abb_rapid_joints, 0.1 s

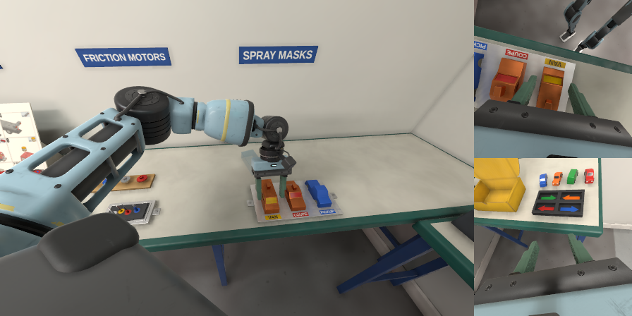R joints -7 14 92 135 -115 87 -8, 150 -633 106, 62 -42 -67, -57 -82 -1, 58. L joints 127 25 -109 80 -57 77 -97, 525 102 62, -31 -23 -92, -59 81 -1, 63. Torso joints 364. Base. Head 30 40. Camera 203 42 475, 66 38 -64, 49 -87 0
T_ROB_R: MoveAbsJ [-6.8,13.7,92.1,134.9,-114.8,86.7,-8.2], vmax, fine, tool0;
T_ROB_R: g_MoveTo 57.6;
T_ROB_L: MoveAbsJ [127.3,25.4,-108.8,79.8,-57.1,77.4,-97.5], vmax, fine, tool0;
T_ROB_L: g_MoveTo 62.9;
Set_torso [363.8];
Set_base [0.0,0.0,0.0];
Set_head [29.6,40.1];

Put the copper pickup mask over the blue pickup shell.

T_ROB_R: MoveAbsJ [-6.8,13.6,92.2,135.0,-114.8,86.7,-8.1], vmax, fine, tool0;
T_ROB_L: MoveAbsJ [131.5,29.0,-107.3,83.8,-54.9,80.2,-94.4], vmax, fine, tool0;
Set_head [29.5,40.1];
